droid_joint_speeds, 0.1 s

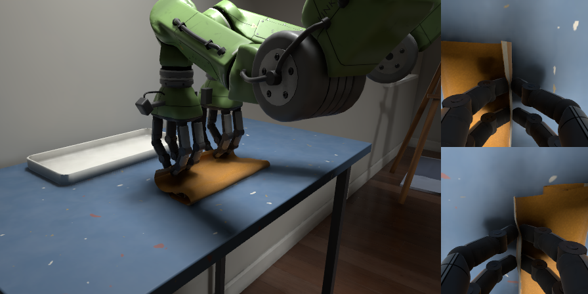R joints -16 -26 52 78 132 132 -22, 407 -103 899, 0 0 -100, -98 18 0, 0, tips 19 -3 146, 18 11 149, -18 9 148, -18 -4 147. L joints -27 -9 38 77 130 135 -33, 428 23 897, 0 0 -100, 99 -17 0, 0, tips 19 3 147, 18 -11 148, -18 -9 147, -18 4 148. Torso joints 809. Base. Camera 41 583 1148, 44 -84 -30, -88 -47 3

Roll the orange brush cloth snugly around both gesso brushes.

[0.00, 0.00, 0.00, 0.00, 0.00, 0.00, 0.00, 1.00, 0.000, 0.000, 0.000, 0.000, 0.000, 0.000, 0.000, 0.000, 0.000, 0.000, 0.000, 0.000, 0.00, 0.00, 0.00, 0.00, 0.00, 0.00, 0.00, 1.00, 0.000, 0.000, 0.000, 0.000, 0.000, 0.000, 0.000, 0.000, 0.000, 0.000, 0.000, 0.000, 0.000, 0.000, 0.000, 0.00]
